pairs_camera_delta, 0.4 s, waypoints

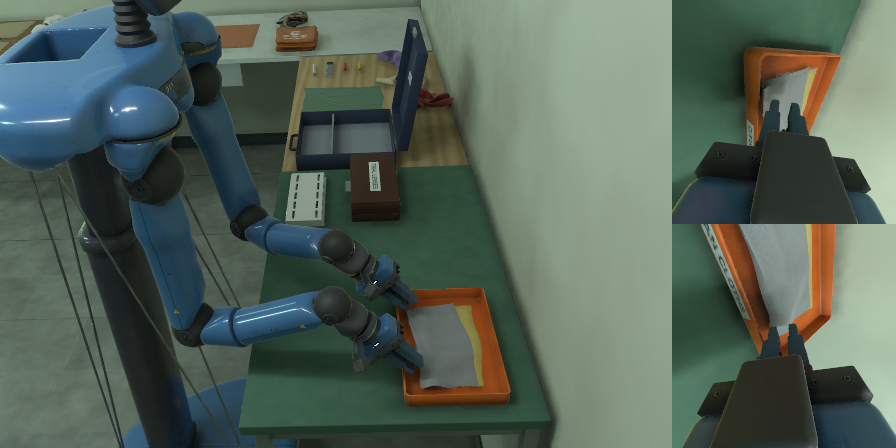R 159 285 1372, 74 57 36, 67 -60 -44, 15. L 166 177 1532, 74 57 36, 67 -60 -44, 15. Base. Camera 1070, -5 -83 -56

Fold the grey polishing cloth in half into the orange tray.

R: position x=-25 y=-40 z=-34 rotation rx=-0.1 ry=-2.4 rz=+1.9 | L: position x=-28 y=-47 z=-24 rotation rx=+0.2 ry=-2.4 rz=+1.9 | base forward=+0 left=+0 turn_left=+0.0
